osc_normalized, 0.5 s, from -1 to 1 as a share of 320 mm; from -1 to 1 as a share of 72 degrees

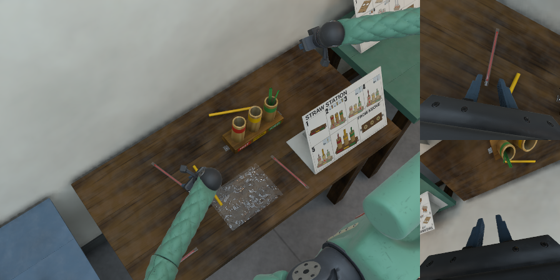R 772 -386 446, 53 -11 -84, 21 98 0, 26. L 723 208 80, 52 14 -85, 26 -97 0, 34. Base. Camera 27 617 1876, 39 -29 -87, -60 -80 0

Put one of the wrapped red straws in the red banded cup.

[0.001, 0.001, -0.003, 0.000, 0.000, 0.000, 0.52, 0.049, 0.018, -0.141, 0.000, 0.000, 0.000, 0.37, 0.000, 0.000, 0.000]
